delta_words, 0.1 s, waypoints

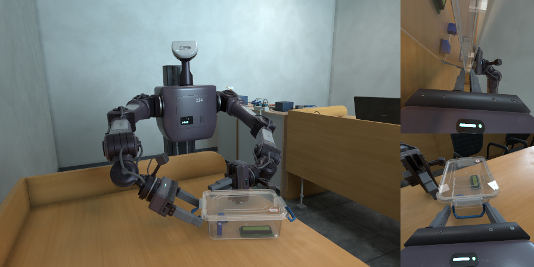R -16 332 608, 86 50 -1, -1 0 -100, 82. L 28 310 684, -83 7 -56, -5 -100 -5, 10. Camera 1123, -1 20 98, 100 3 0

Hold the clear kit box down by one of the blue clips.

R near 1 tipaway 0 close 47 L right 0 ccw 1 open 12
